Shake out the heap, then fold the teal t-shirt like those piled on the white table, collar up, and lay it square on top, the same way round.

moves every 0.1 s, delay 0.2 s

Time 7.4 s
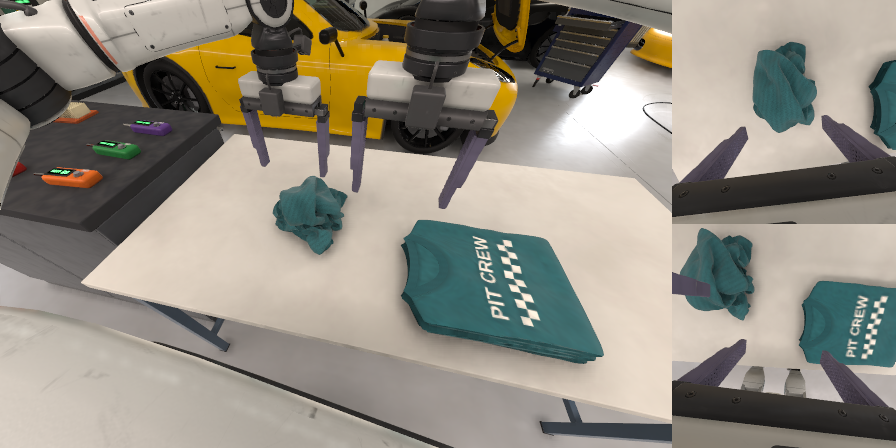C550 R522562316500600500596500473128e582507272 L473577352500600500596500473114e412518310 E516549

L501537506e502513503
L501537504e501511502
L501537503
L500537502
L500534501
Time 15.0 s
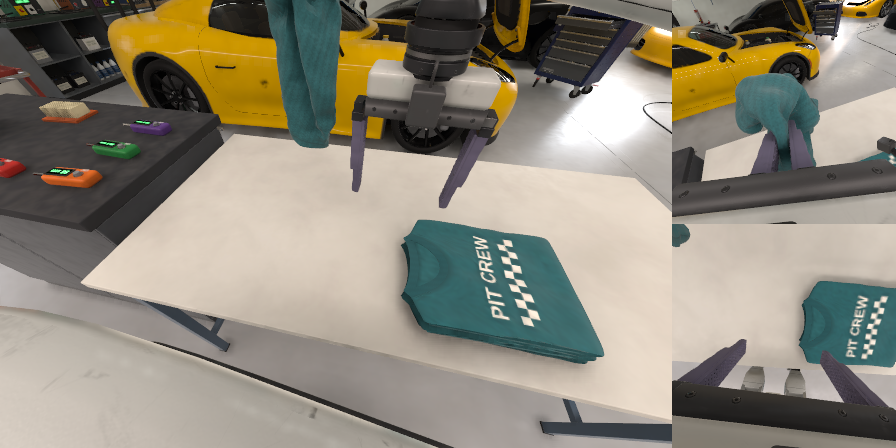C550 R522562316500600500596500473128e582507272 L480482361538548579590499457015e397496292 E516549

L504445500513503493500e505491496
L503445500513502493500e505490495
L503444500513502493500e507490497
L503445500513502493500e508491498
L503449500512502494500e508492498
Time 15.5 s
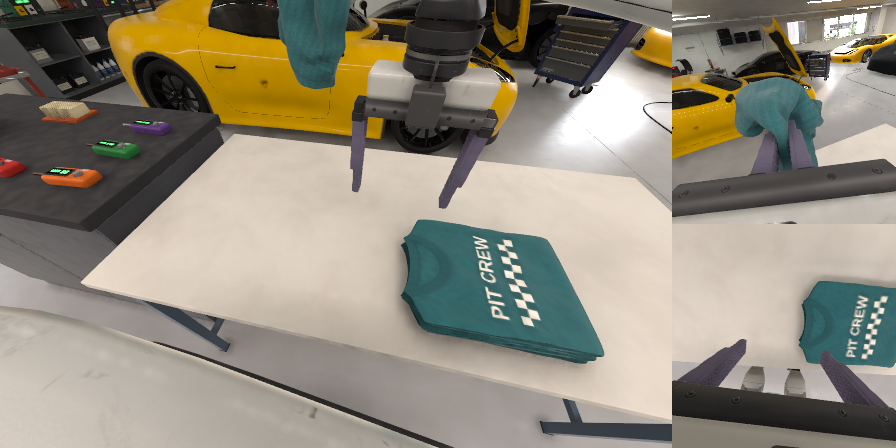C550 R522562316500600500596500473128e582507272 L482452362546523585588499452015e401490290 E516549

L503454499511502494500e508493499
L502465499509502495500e506495499
L501476500506501497500
L501488500
L501496499502501499500
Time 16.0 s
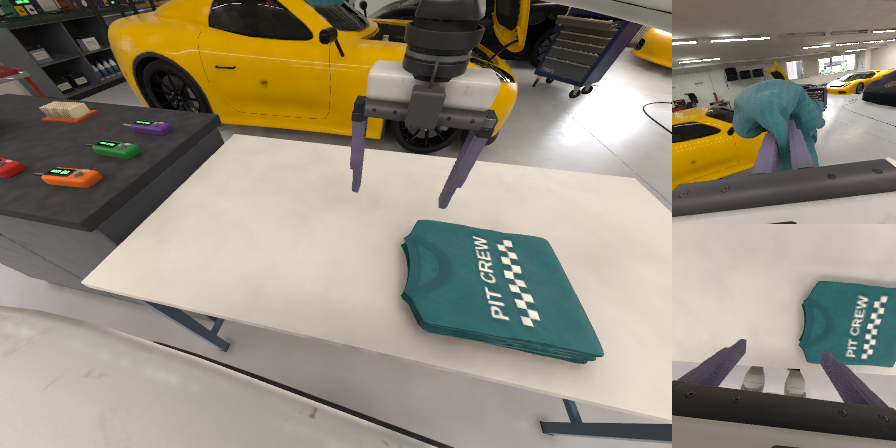C550 R522562316500600500596500473128e582507272 L483428361551503586586500449015e406486289 E516549

hold
hold
E500499
L500500500 E502485
E506457
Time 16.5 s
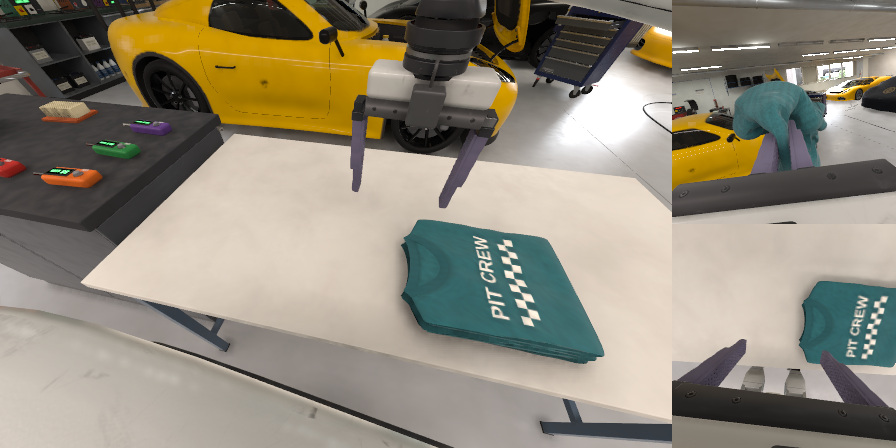C550 R522561316500600500596500473128e582507272 L483426361551500586586500449015e406486289 E516549

E511422
E516393
E518377
E518377
E515394
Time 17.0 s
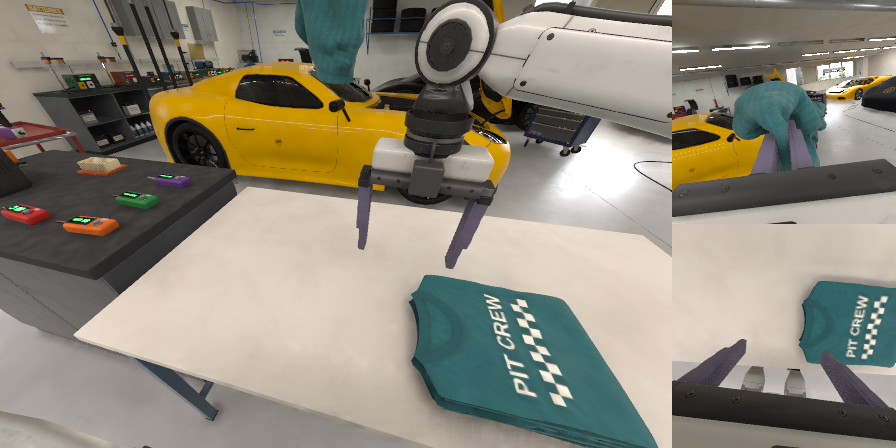C530 R527570311500600500595500467128e584515264 L490435359556500583583500444015e409495291 E519530

E511426
hold
hold
hold
hold
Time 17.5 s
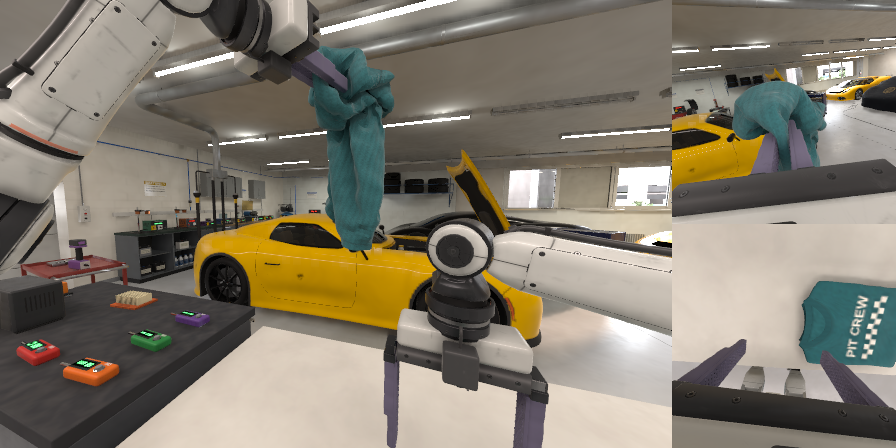C504 R533582309500600500592500461128e587527258 L500447359562500579579500438015e414507298 E523504

hold
hold
hold
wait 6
L500561500491500507500
L500623500481500515500e467535510
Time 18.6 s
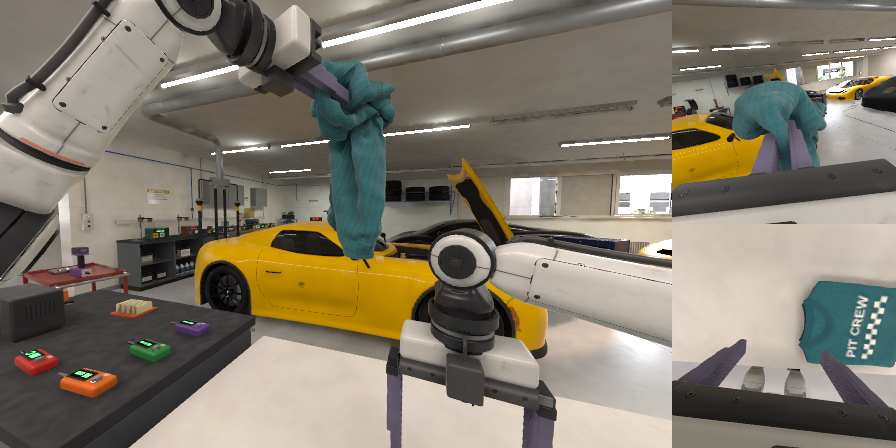C503 R533583309500600500592500460128e587528258 L500448359562500579579500438015e414507298 E523503

L498614501476500519500e483520506
L497558499473501521500e520485500
L500511494479501517500
L501487494491501508500
L499479499
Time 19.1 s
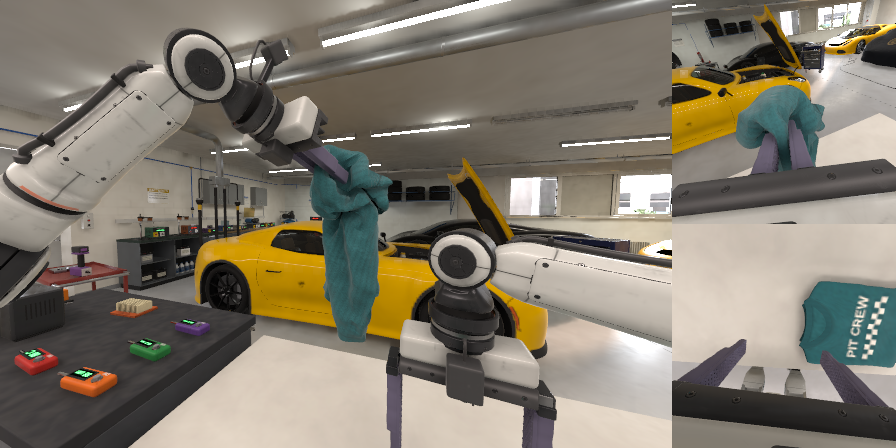C504 R533583309500600500592500461128e587528258 L500487359555545570578500438015e414510300 E523503

L498476501
L500475500
L501475500
L500476501
L500476500
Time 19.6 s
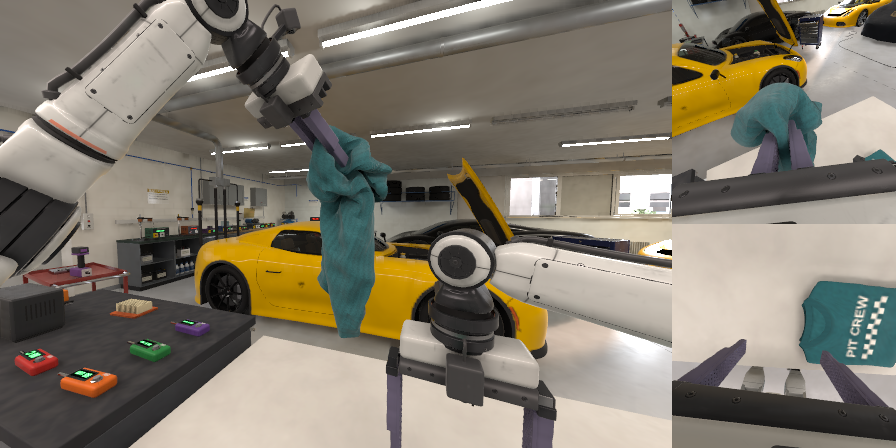C503 R533583309500600500592500460128e587528258 L500476358554550568578500438015e423502297 E523503

L500477500
L500476500
L500476500
L500476500
L500478500
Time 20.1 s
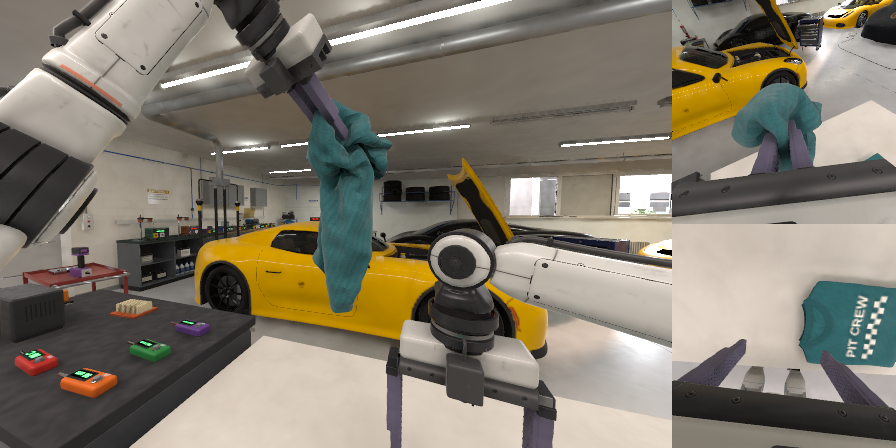C503 R533583309500600500592500460128e587528258 L500463359554550568578500438015e435494290 E523503

L500485500
hold
L499498501500499500500
L498500501
hold
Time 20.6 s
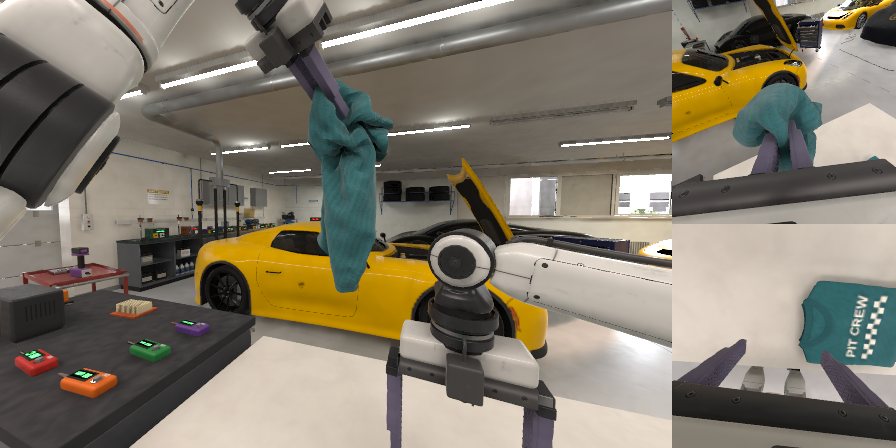C503 R533583309500600500592500460128e587528258 L500456358554550568578500438015e449489281 E523503

hold
hold
hold
hold
hold
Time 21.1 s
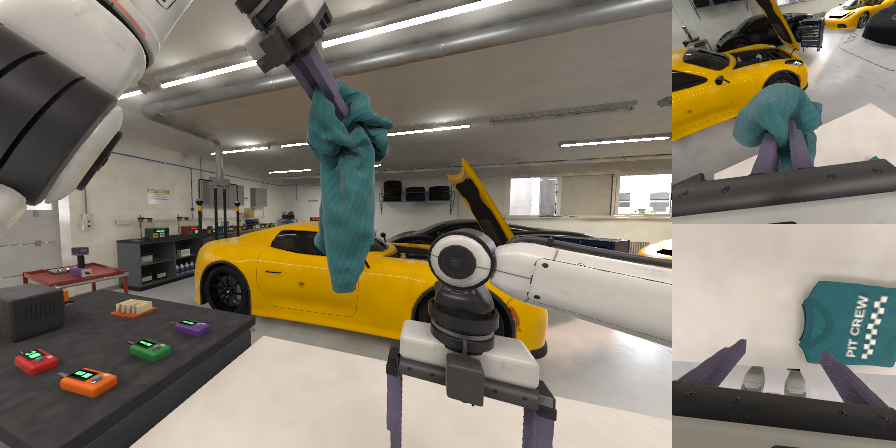C503 R533583309500600500592500461128e587528258 L500456358553550568579500438015e449488280 E523503

hold
hold
hold
hold
hold
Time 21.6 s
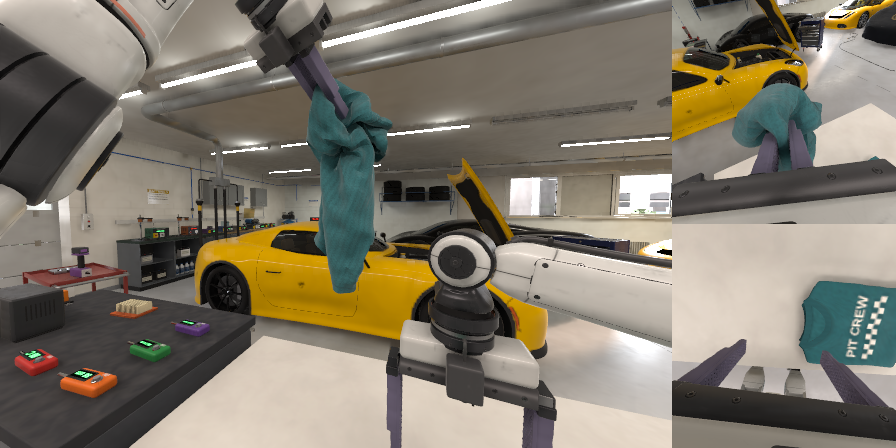C503 R533583309500600500592500460128e587528258 L500456358553550568579500438015e449488280 E523503

hold
hold
hold
hold
hold
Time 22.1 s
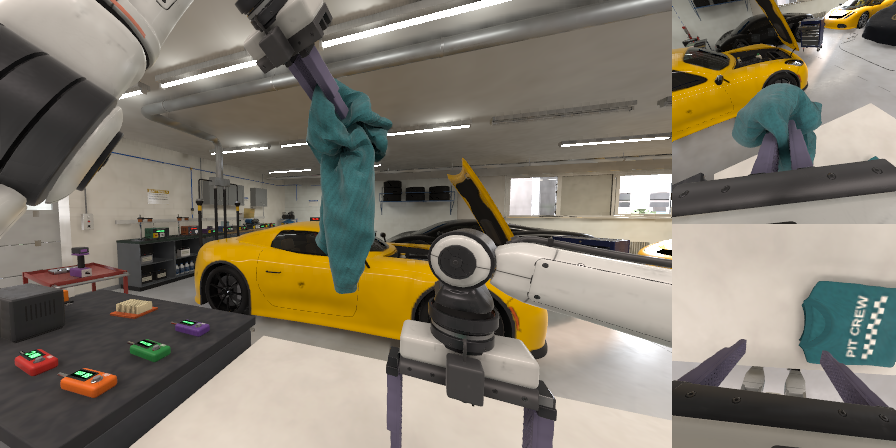C503 R533583309500600500592500460128e587528258 L500456358553550568579500438015e449488280 E523503

hold
hold
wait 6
L501505500
L500512500
L498516501
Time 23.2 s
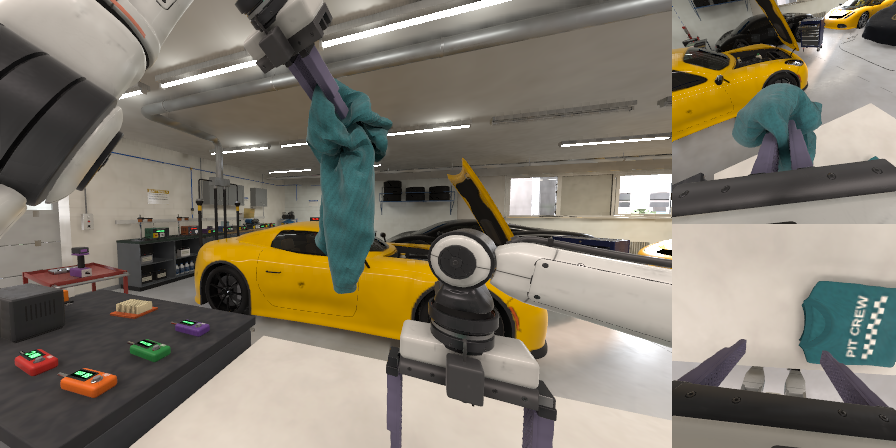C503 R533583309500600500592500461128e587528258 L500456358553550568579500438015e446489283 E523503

L499516500e472511516
L501516499
L501516499
L500516500
L500515500
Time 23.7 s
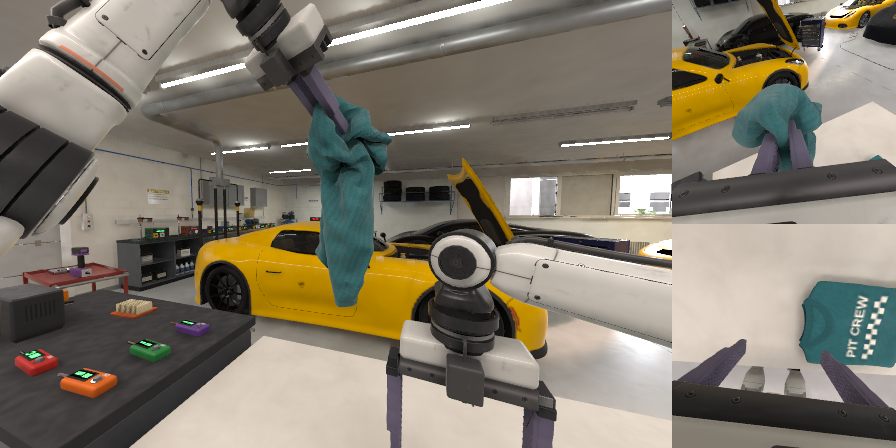C503 R533583309500600500592500461128e587528258 L500465359553550568579500439015e431497292 E523503

L500515499
L500515499
L500515500
L500515500
L500516499
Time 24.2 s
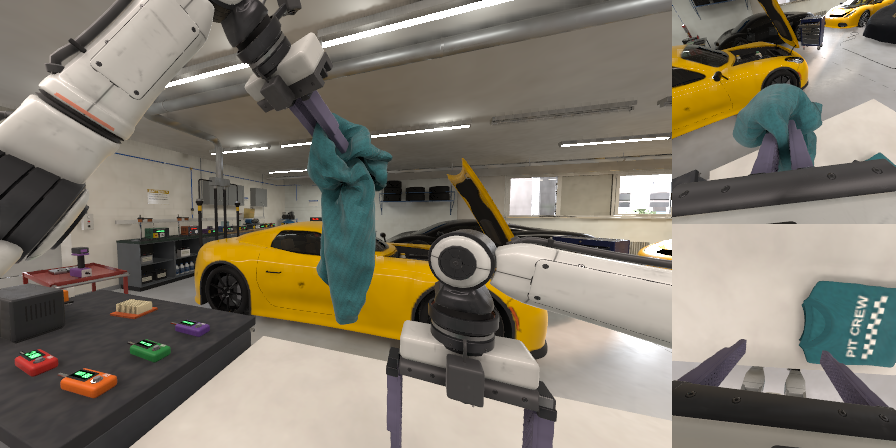C503 R533583309500600500592500460128e587528258 L500473358553550568579500438015e424502297 E523503

L499515499
L500527500e481514505
L500552500e469527509
L499572501e462539512
L499579501e464541509
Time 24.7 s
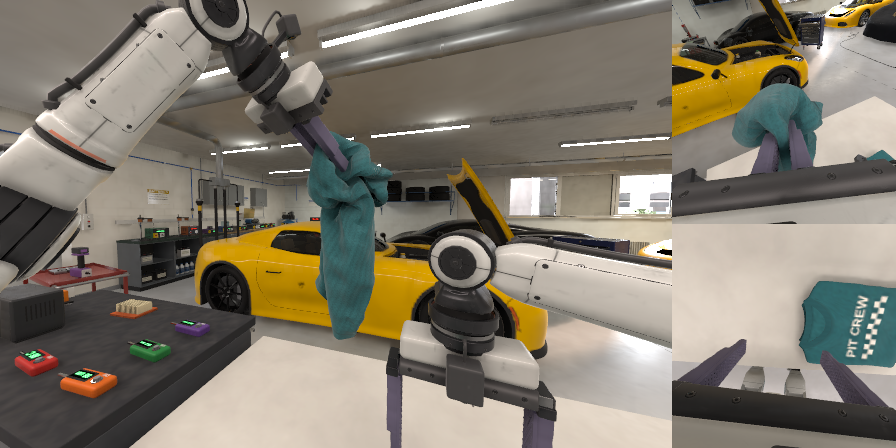C503 R533583309500600500592500460128e587528258 L500486358553550569579500439015e413511301 E523503

L501570499e472534505
L502539497
L501501498
L500460499
L500431500
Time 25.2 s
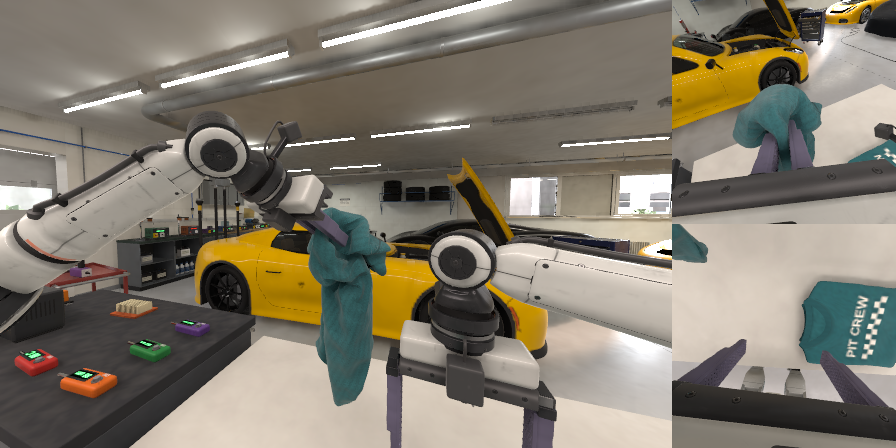C504 R533583309500600500592500460128e587528258 L500517358553550568579500438015e402524303 E523503

L501420499e536457490
L501425498e537458485
L499453499
L499489501
L498531503
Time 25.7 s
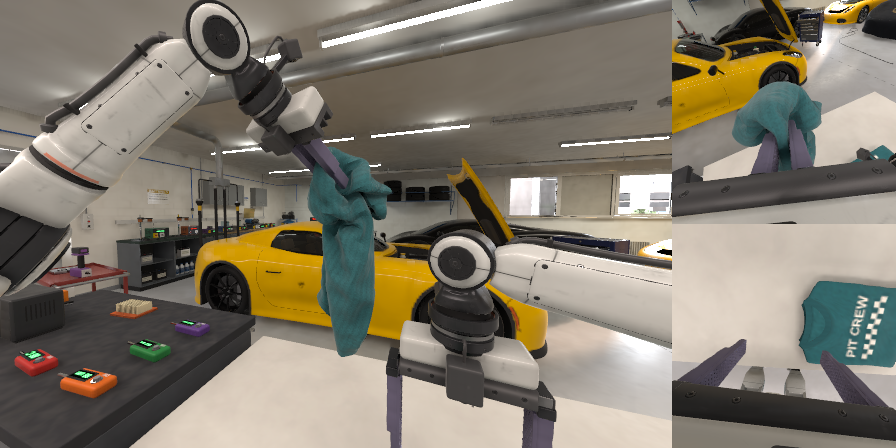C503 R533583309500600500592500460128e587528258 L500482358554551567578500438015e419506299 E523503

L499564503
L499579502e461541510
L500578500e465537504
L501553497
L501519498
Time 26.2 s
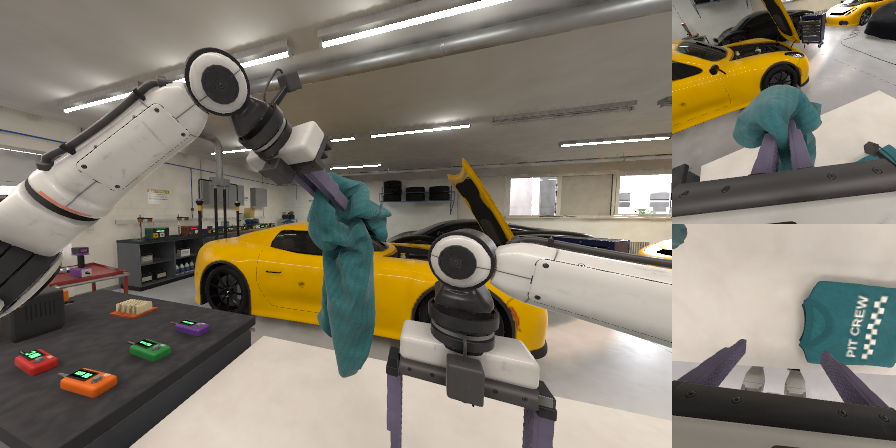C504 R533583309500600500592500460128e587528258 L499508359553549569579500439015e403522303 E523503

L501474499
L500439499
L500422499e534460493
L501420499e538456487
L500441499
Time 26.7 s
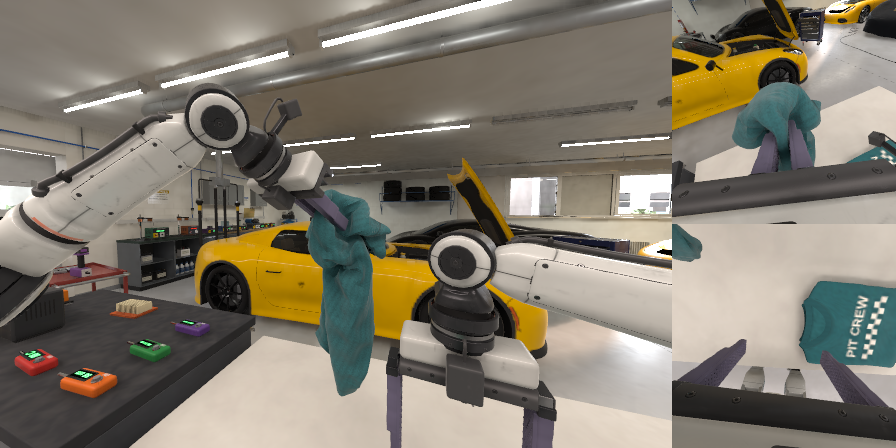C503 R533583309500600500592500460128e587528258 L500501358554551567578500438015e411514302 E523503

L499474500
L498515503
L499553503
L499575502e461540511
L500580500e463540506
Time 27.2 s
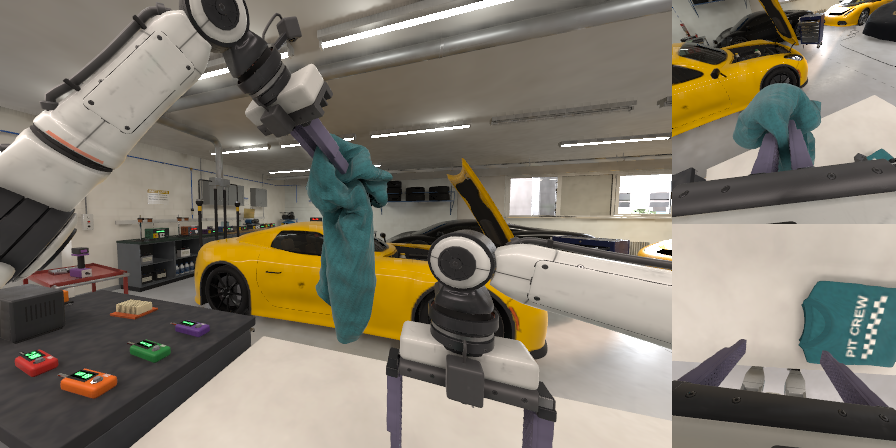C503 R533583309500600500592500460128e587528258 L500487358553550568579501438015e413512302 E523503

L500564498e474531503
L501533498
L501493499
L501452499
L500427499
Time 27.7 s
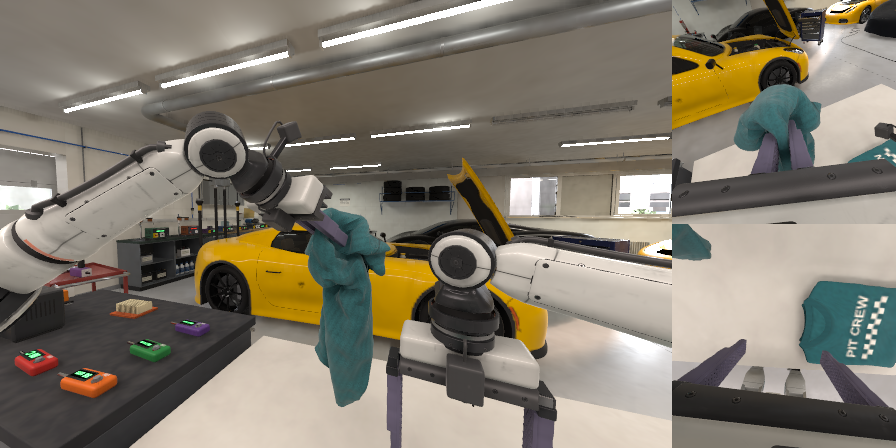C503 R533583309500600500592500460128e587528258 L500517359553550568579500438015e402524303 E523503

L500420499e537457489
L500430499e535461486
L500460499e520478490
L500498501
L498539503
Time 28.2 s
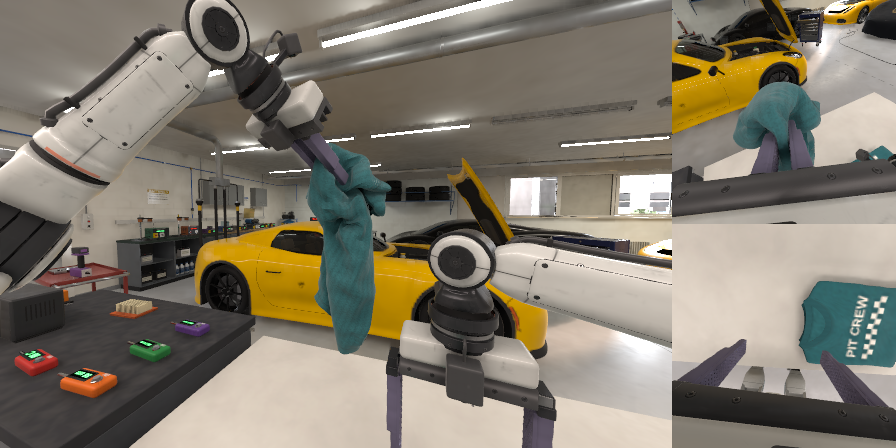C503 R533583309500600500592500460128e587528258 L500482358554551567578500438015e419506299 E523503

L498568503
L499579501e462541510
L500574499e468535504
L501546497
L501511498
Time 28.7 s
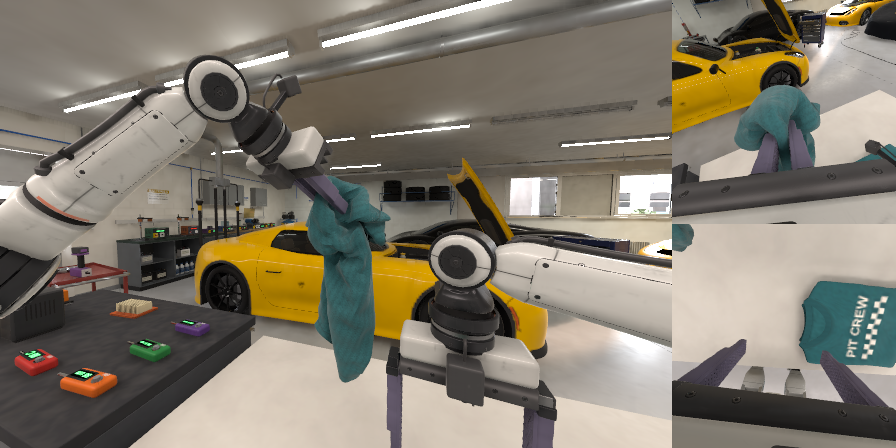C504 R533583309500600500592500461128e587528258 L499510359553549569579500439015e403523303 E523503

L501467500
L501435500
L501420499e535458491
L500422499e538457486
L499447499e527471488
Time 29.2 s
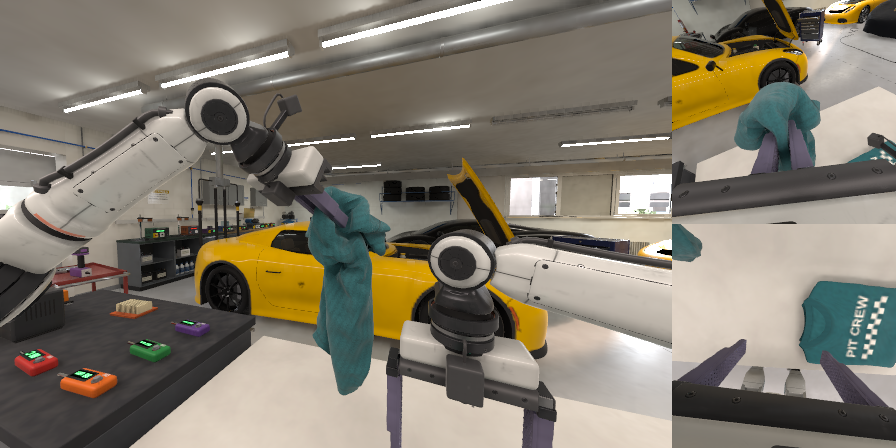C503 R533583309500600500592500460128e587528258 L500499359554551567578500438015e412513302 E523503

hold
L499523503
L499559503
L499578502e460542512
L499580500e464539506
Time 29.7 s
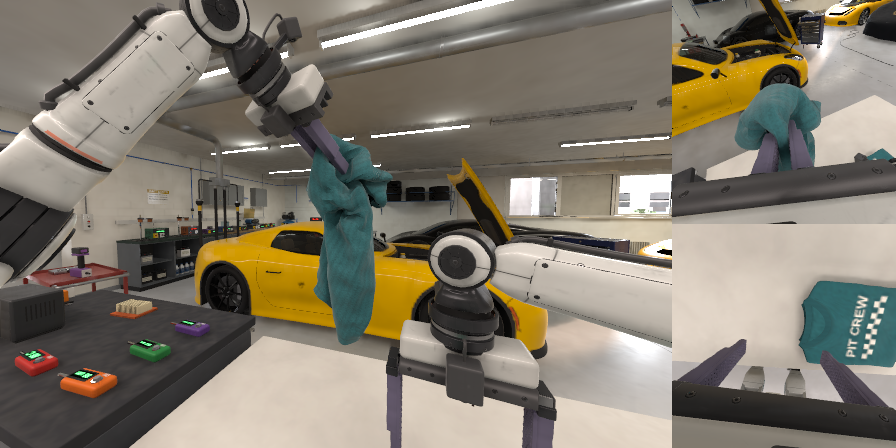C503 R533583309500600500592500460128e587528258 L500489358553550569579501439015e412513302 E523503

L500559497
L501526498
L501483499
L501446499
L501424499e532461493
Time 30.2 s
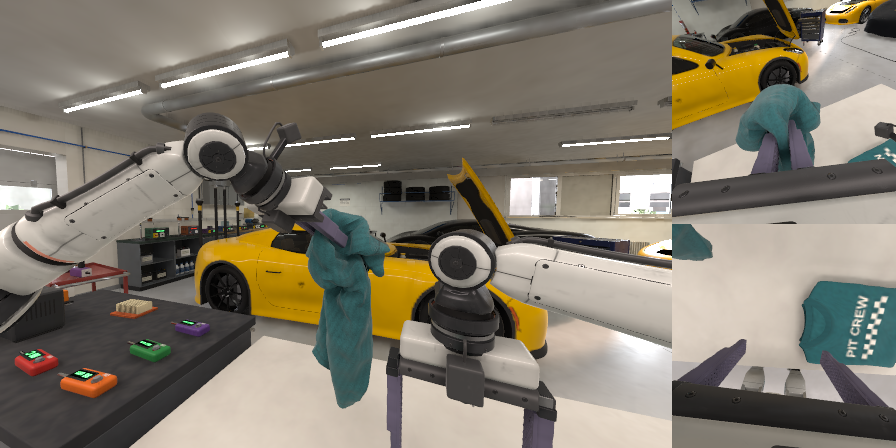C503 R533583309500600500592500460128e587528258 L500517359553550568579500438015e403524303 E523503

L501419499e538456487
L500424499e540458484
L499434500e539464482
L499451501e533472482
L499475502
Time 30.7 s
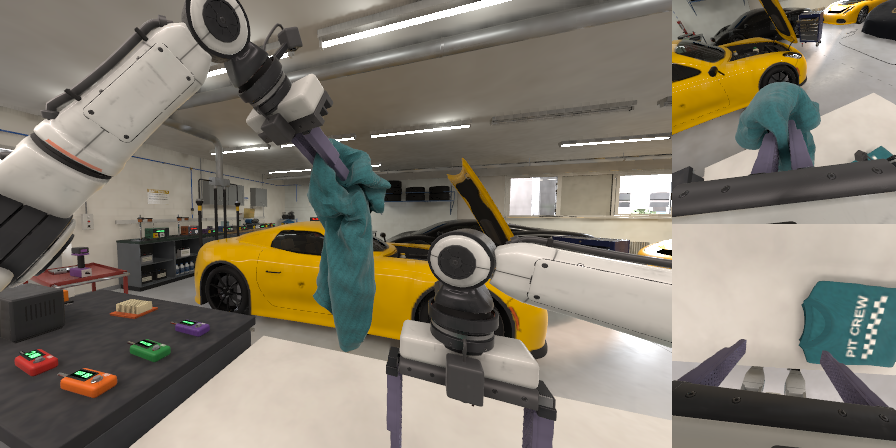C503 R533583309500600500592500460128e587528258 L500478358554551567578500437015e424502296 E523503

hold
hold
hold
hold
hold
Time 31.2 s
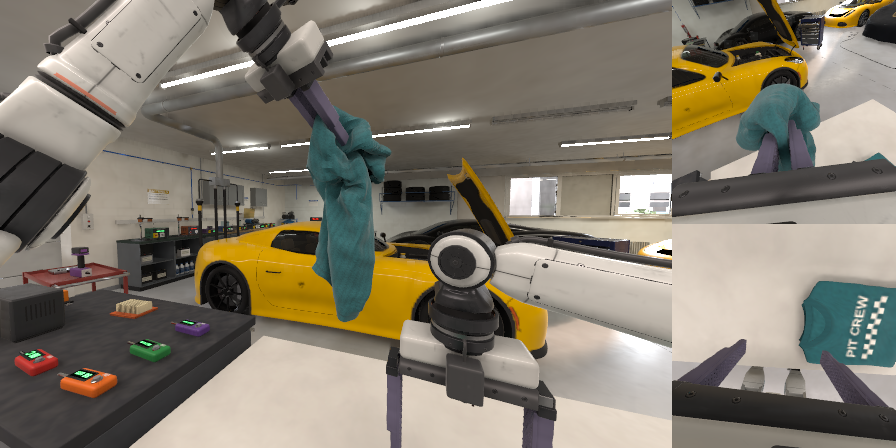C503 R533583309500600500592500461128e587528258 L500468359553550568579500438015e428498294 E523503

hold
hold
hold
hold
hold
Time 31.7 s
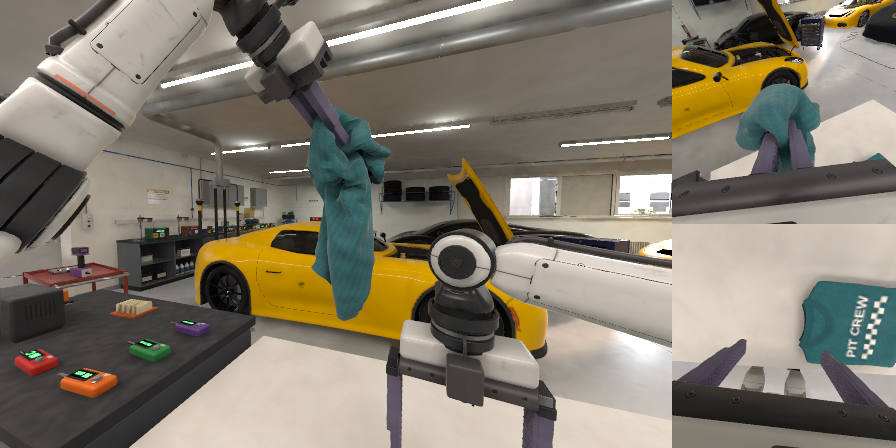C503 R533583309500600500592500460128e587528258 L500468358553550568579500438015e428498294 E523503

hold
hold
hold
hold
hold
